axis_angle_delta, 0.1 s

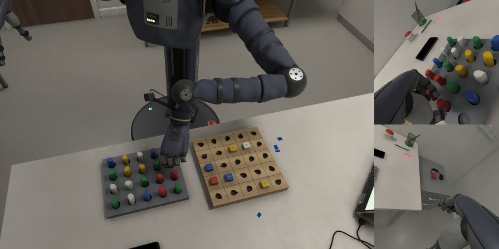R 475 -294 1062, 0 0 -100, 100 0 0, 96, tips 15 -12 123, 21 106 124, 4 106 125, -13 107 122, -28 104 102. L 528 171 792, 0 0 -100, -100 -3 0, 12, tips 15 -28 124, 15 -67 125, 6 -44 74, -10 -41 66, -21 -39 60. Camera 944 346 1526, -60 -18 -78, -30 96 1

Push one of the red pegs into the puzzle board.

right position: 0.0 0.0 0.0
left position: 0.0 0.0 -0.5; gripper: 0.7; thumb: 0.0 -0.3 0.0; index: 0.0 0.3 0.0; middle: 0.0 0.0 0.0; ring: 0.0 0.0 0.0; little: 0.0 0.0 0.0
